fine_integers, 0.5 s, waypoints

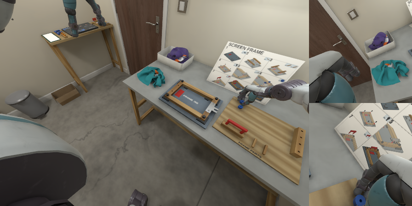R 889 -284 30, 0 0 -100, 94 35 0, 20, tips 22 36 154, 34 77 155, 9 77 155. L 541 517 446, 0 0 -100, -100 0 0, 119, tips 21 13 152, 30 -130 154, 6 -130 154. Base. Camera 197 35 601, 55 29 -78, 46 -89 0
88917,-28415,3010,17931,25771,-22,2003,2170,3626,15382,3361,7687,15542,898,7652,15496,54072,51706,44561,-22218,22204,-20,11900,2136,1350,15194,2991,-12958,15360,574,-13009,15449,0,0,0

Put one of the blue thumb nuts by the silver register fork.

88912,-28421,2885,17934,25768,-24,358,2251,4742,15092,3264,7041,15326,904,7189,15323,54076,51717,44549,-22219,22205,-16,11900,2136,1350,15194,2991,-12958,15360,574,-13009,15449,20,11,3
